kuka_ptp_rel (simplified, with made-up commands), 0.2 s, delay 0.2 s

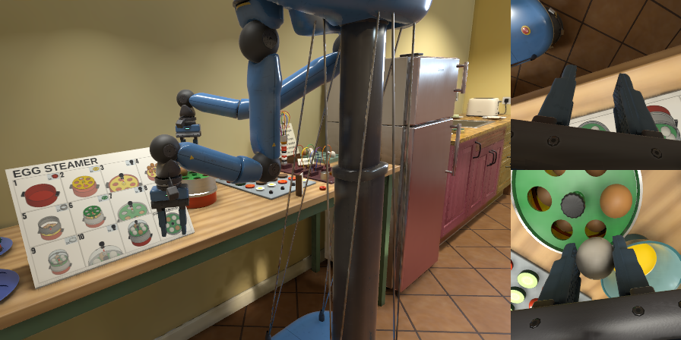R joints -45 52 51 3 -103 82, 522 231 193, -2 4 -100, 60 80 2, 36. L joints 82 -7 121 0 -114 -112, 121 513 82, 0 1 -100, 50 86 1, 41. Torso joints 787. Base. Camera -643 844 446, 75 -61 -25, -64 -76 -5

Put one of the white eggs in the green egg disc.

R: PTP_REL {A1 0.04, A2 -0.05, A3 -3.71, A4 -0.03, A5 3.75, A6 -0.21}
R: GRIP(33.3)
